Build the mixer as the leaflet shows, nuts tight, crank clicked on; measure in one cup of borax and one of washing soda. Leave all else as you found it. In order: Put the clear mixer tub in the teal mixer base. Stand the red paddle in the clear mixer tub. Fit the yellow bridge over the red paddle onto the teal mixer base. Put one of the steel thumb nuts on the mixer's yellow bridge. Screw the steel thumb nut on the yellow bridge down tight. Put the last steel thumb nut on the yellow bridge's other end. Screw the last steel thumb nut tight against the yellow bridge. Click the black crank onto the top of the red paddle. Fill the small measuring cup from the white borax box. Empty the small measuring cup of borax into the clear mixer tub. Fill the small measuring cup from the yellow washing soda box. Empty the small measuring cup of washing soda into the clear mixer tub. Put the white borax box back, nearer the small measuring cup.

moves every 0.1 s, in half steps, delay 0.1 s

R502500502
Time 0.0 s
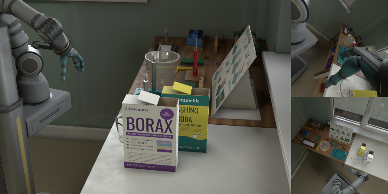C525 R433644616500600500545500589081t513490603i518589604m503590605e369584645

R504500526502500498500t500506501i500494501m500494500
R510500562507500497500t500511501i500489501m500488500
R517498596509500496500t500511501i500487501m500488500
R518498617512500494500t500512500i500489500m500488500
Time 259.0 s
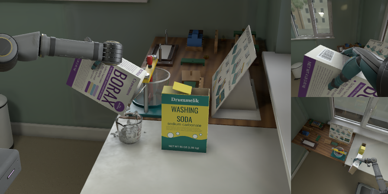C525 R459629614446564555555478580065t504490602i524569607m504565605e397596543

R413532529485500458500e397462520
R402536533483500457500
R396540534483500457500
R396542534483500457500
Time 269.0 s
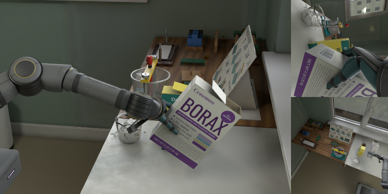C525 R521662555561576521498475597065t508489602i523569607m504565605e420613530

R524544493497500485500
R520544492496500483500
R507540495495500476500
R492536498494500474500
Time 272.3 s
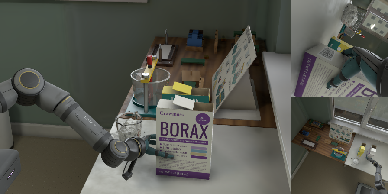C525 R515685556593533515488491599065t508489602i523569607m504565605e415624541

R500498498
R500496500
hold
hold
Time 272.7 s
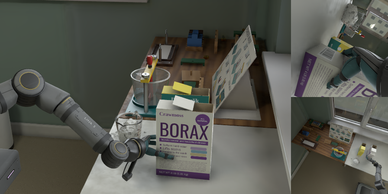C525 R515685556593534515488490599065t508489602i523569607m504565605e415624541

hold
hold
Rt506494499i501508500m500507500
Rt513487495m500517501
Rt514484492i503518497m501518501
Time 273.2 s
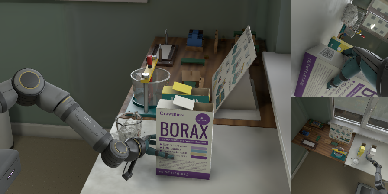C525 R515685556593533515488491599073t511485602i524574607m504568605e415624541

Rt513487491i504517495m501518499
Rt505492494i504517494m501518497
R500500498502500500500t503497498i501517492m500517497
Rt502503503i497515492m499512498
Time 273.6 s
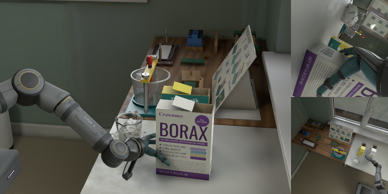C525 R515685556593533514488491599081t525470593i528595602m505592604e415624541

Rt503505504i494509495m499508499
Rt502504502i494504498m499505499
Rt501500500i496501499
hold
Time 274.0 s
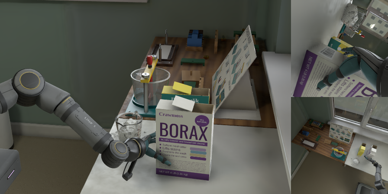C525 R515685556593533515488490599081t528479598i522606595m504603603e415624541

Ri499500500
hold
Ri499500500
R496496499
R480488499
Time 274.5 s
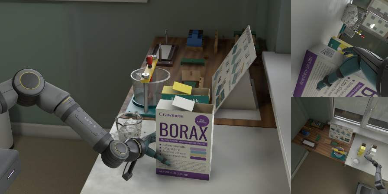C525 R515685556593533515488490599081t528478598i520606595m504604602e415624541

R461476499
R445468500
R439462498
R438452494
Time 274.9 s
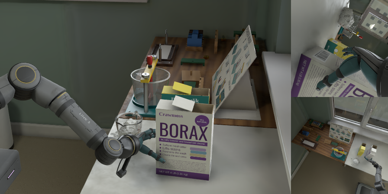C525 R510682556593533515488490599081t528478598i520606595m504604602e412620543

R437438488
R437416479e442424511
R437400471
R436388465
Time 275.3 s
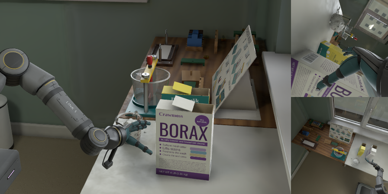C525 R499670554593533515488490599081t528478598i520606595m504604602e402607546

R439382461
R439380460e425404470
R440380458e420408463
R440380458e414412456
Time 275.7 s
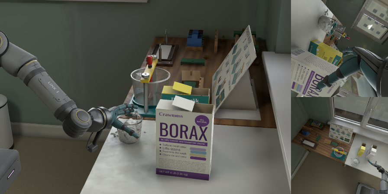C525 R490654549593533515488490599081t528478598i520606595m504604602e394595543

R440378458500500500500e410414447
R442378458e405422441
R444386458e406438446
R460418468e429462461
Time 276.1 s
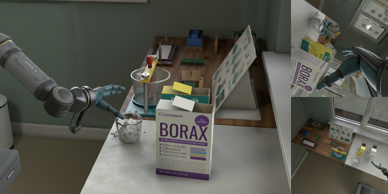C525 R480633543593533515488491599081t528478598i520606595m504604602e376580534

R476454480
hold
hold
hold
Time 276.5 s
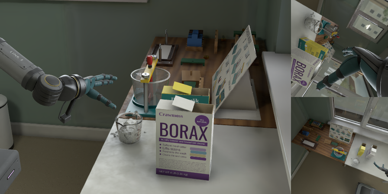C525 R477627540593533515488491599081t528478598i520606595m504604602e371577531

hold
hold
hold
R502500498
R505500497
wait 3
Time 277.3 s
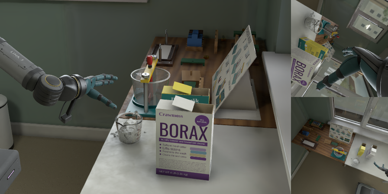C525 R477627540593533515488491599081t528478598i520606595m504604602e372577531

hold
B500503500
R500500498 B500512500
B500526500
B500540500
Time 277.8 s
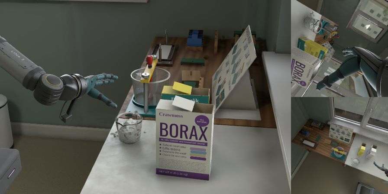C525 R478627544593533515488490599081t528478598i520606595m504604602e372577535

B500552501
B500561501
B500566501
B500568500
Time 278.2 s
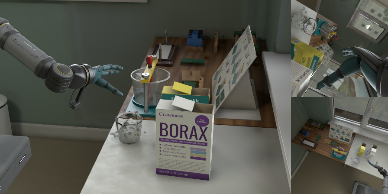C525 R481627567593533515488490599081t528478598i520606595m504604602e376577558

B500567500
B500563500
B500556500
B500545500
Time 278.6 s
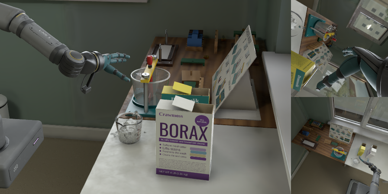C525 R485628593593533515488491599081t528478598i520606595m504604602e380577583

B500533500
B500518501
hold
hold
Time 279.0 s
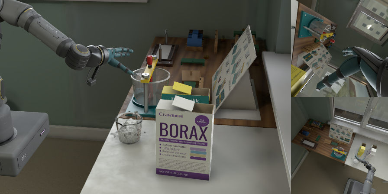C525 R487627602593533515487491599081t528478598i520606595m504604602e382577592

hold
hold
hold
hold
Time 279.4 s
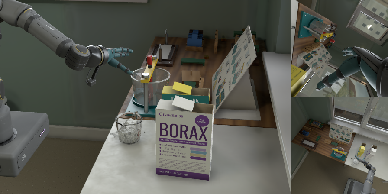C525 R487627601593533515487491599081t528478598i520606595m504604602e381577592

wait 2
R502502502503500503500
R502506509511502505500e505502503
R504512517521504509500e513506507
R506520528529504515500e518510512
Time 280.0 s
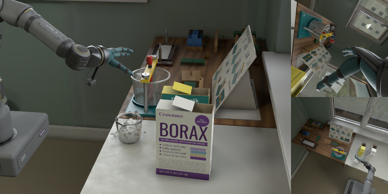C525 R487628603593534516488486598081t528478598i520606595m504604602e382578592

R508528535538506521500e524512514
R509534541548508525500e530514513
R510540545559510530500e536516514
R510548547568514534500e542518516
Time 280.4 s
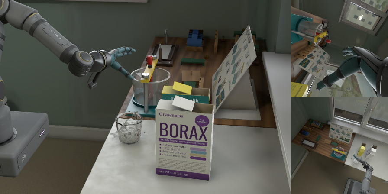C525 R488633609589541521495463593081t528478598i520606595m504604602e386580594

R508554545577516540500e548520515
R508560539584520544500e553522512
R505566530592524548500e555524509
R504570519598528549500e558526505
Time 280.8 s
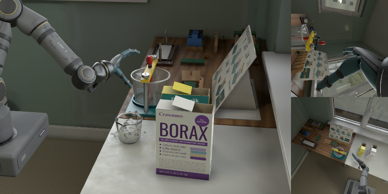C525 R489642616581549532516429568081t528478598i520606595m504604602e394583596

R500572508601534550500e561528502
R497574495605538551500e563526496
R491574484608544549500e562526490
R484576472611548546500e561526485
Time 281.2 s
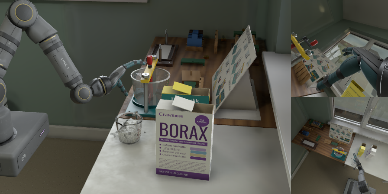C525 R489654617575548545546413516081t528478598i520606595m504604602e404587596

R476574462609554543500e560524481
R467574456604558540500e557522476
R458570451598560537500e554518471
R450564452591562533500e548518468
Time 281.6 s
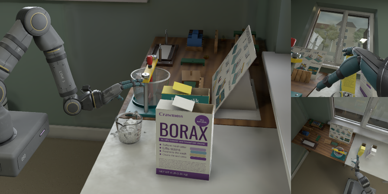C525 R485665611580538547559433454081t528478598i520606595m504604602e413591592

R443556452586562530500e544514467
R438548457576560526500e538512468
R437542461566558523500e534510469
R440534468557552521500e528508469
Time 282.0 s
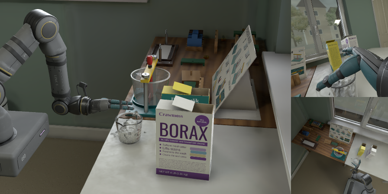C525 R476673604588532535544470415081t528478598i520606595m504604602e419593587

R444526475547546517500e525506471
R451518481538540515500e520504476
R458512484528532511500e515504481
R472508489521522509500e509502486
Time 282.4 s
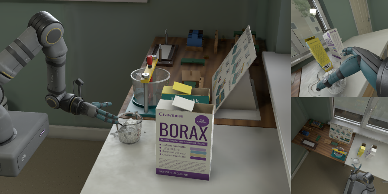C525 R468677600592534521524494403081t528478598i520606595m504604602e423594583

R483504492511514505500e506502491
hold
R497500497502502500500
hold
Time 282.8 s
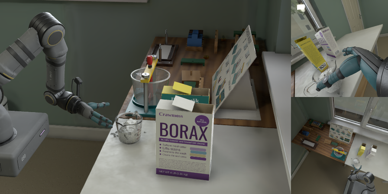C525 R465677599592534517519500402081t528478598i520606595m504604602e423594582

hold
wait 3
Rt497498499i499501499m500501499
Rt491494496i499503497m500504495
Rt491492493i498503495m500506491
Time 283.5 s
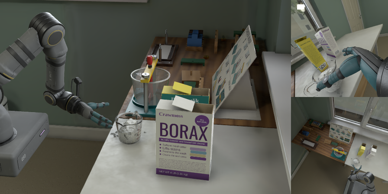C525 R465677599592534518519500402081t526477597i519607595m504604602e423594582

Rt491493493i499503496m500506490
Rt493496494i499502497
Rt494499497
hold
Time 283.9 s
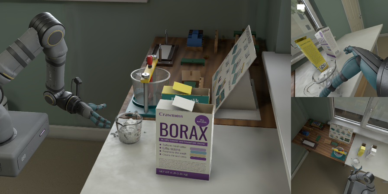C525 R465677599592534518519500402081t515469590i518610590m504610592e423594582

hold
R516518502t500504504i500495504m500495504
R532538503t500505505
R546554506i500495504m500495504
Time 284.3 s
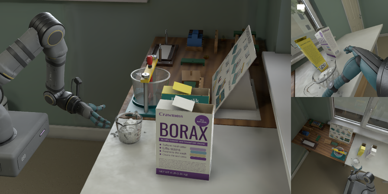C525 R466678600592534518519500402081t513471591i518608592m504608593e424596583

R552560508i500495504m500495504
R552558508
R552556508t500501501i500497502
R548544507t500502502
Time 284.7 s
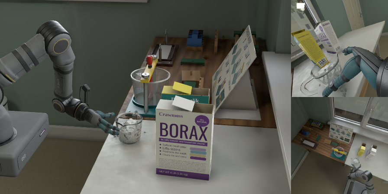C525 R474687601592534517519500402081t513474594i518602596m504603597e429605585

R544532506t500503502
R542524505t500505502i500495502m500496501
R538518505t500500499i500500501m500499500
R528512502t500506503i500497502m500497501
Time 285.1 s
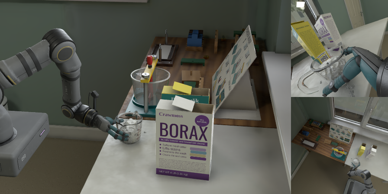C525 R481693602592534518519500402081t513478597i518599598m504600598e431610586

Rt500499500i500502499m500502500
R506502499
hold
Rt500498499
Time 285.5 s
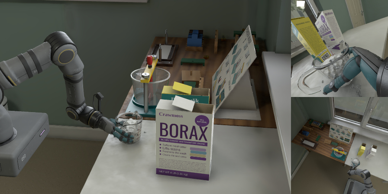C525 R483694603592534518519500402081t513479597i518600597m504601598e431611586

hold
Ri500498502m500496502
Ri500496503m500494504
Ri500495503
Ri500493504m500495503
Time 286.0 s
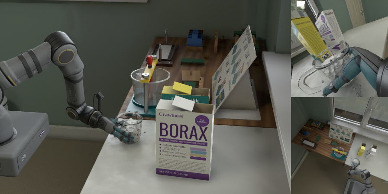C525 R484694603592534518519500402081t512477596i518598599m504598601e431611586

Rm500494503
Ri500498501m500494503
Ri500501499m500495502
Rm500495501
